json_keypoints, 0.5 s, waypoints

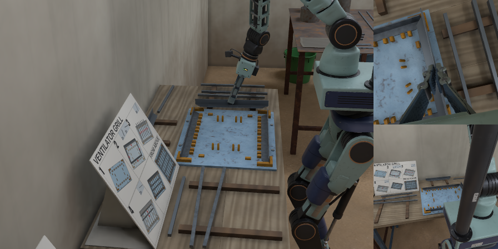R 405 -148 62, 33 -1 -94, -1 -100 1, 2. Base. Camera 334 1696 860, 12 -89 -45, -99 -13 -2
{"arm": {"points": [365.1, -146.9, 174.8, 404.8, -136.5, 61.5, 404.6, -159.0, 61.6]}, "base": [0.0, 0.0, 0.000]}

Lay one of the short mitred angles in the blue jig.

{"arm": {"points": [366.9, -140.7, 158.4, 404.8, -131.1, 44.6, 404.7, -151.1, 44.6]}, "base": [0.1, -0.1, 0.000]}
